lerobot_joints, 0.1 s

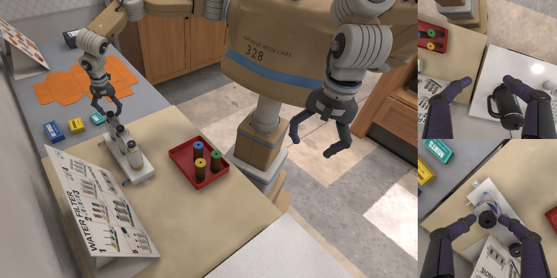R joints 98 52 -126 65 -64 17 -14, 414 -517 176, 0 0 -100, -49 87 1, 38, tips 0 -28 146, 0 27 147. L joints 138 20 -120 86 -84 45 56, 405 237 462, 0 0 -100, -1 100 0, 54, tips 0 35 146, 0 -35 147. Torso joints 630. Base. Camera 871 255 888, -58 -37 -72, -56 82 4
{"right_j1.pos": 98.4, "right_j2.pos": 51.8, "right_j3.pos": -126.3, "right_j4.pos": 65.2, "right_j5.pos": -64.3, "right_j6.pos": 16.9, "right_j7.pos": -14.1, "right_grip.pos": 30, "right_thumb_x.pos": 0.0, "right_thumb_y.pos": -27.5, "right_thumb_z.pos": 146.3, "right_index_x.pos": 0.0, "right_index_y.pos": 26.7, "right_index_z.pos": 146.6, "left_j1.pos": 138.1, "left_j2.pos": 19.5, "left_j3.pos": -120.5, "left_j4.pos": 85.8, "left_j5.pos": -84.0, "left_j6.pos": 44.9, "left_j7.pos": 56.5, "left_grip.pos": 43, "left_thumb_x.pos": 0.0, "left_thumb_y.pos": 35.3, "left_thumb_z.pos": 145.6, "left_index_x.pos": 0.0, "left_index_y.pos": -34.9, "left_index_z.pos": 146.5, "t1.pos": 630.4, "forward.pos": 0.0, "left.pos": 0.0, "turn_left.pos": 0.0}

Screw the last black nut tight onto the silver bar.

{"right_j1.pos": 98.5, "right_j2.pos": 52.1, "right_j3.pos": -126.3, "right_j4.pos": 65.6, "right_j5.pos": -64.0, "right_j6.pos": 16.7, "right_j7.pos": -41.4, "right_grip.pos": 30, "right_thumb_x.pos": 0.0, "right_thumb_y.pos": -27.7, "right_thumb_z.pos": 146.3, "right_index_x.pos": 0.0, "right_index_y.pos": 26.6, "right_index_z.pos": 146.7, "left_j1.pos": 138.0, "left_j2.pos": 19.6, "left_j3.pos": -120.4, "left_j4.pos": 85.9, "left_j5.pos": -83.9, "left_j6.pos": 44.8, "left_j7.pos": 56.7, "left_grip.pos": 43, "left_thumb_x.pos": 0.0, "left_thumb_y.pos": 35.5, "left_thumb_z.pos": 145.6, "left_index_x.pos": 0.0, "left_index_y.pos": -34.9, "left_index_z.pos": 146.6, "t1.pos": 631.3, "forward.pos": 0.0, "left.pos": 0.0, "turn_left.pos": 0.0}
